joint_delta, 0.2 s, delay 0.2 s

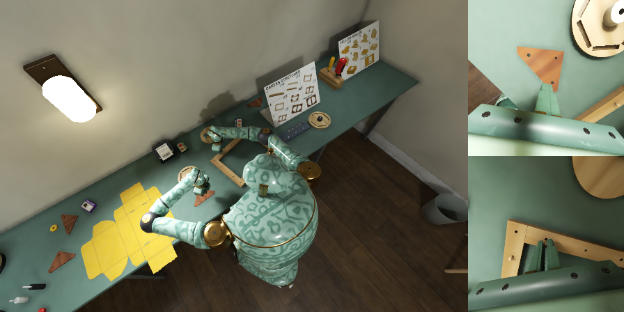R joints 95 5 -86 57 -134 107 -25, 614 -31 829, 0 0 -100, 68 -73 0, 6. L joints 98 50 -91 128 -130 107 86, 415 189 855, 0 0 -100, 68 -74 -1, 0. Torso joints 221. Base. Camera -107 198 1999, 47 -21 -86, -53 -84 -9

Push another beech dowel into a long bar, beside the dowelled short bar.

R493497499495499492502494 B500500500
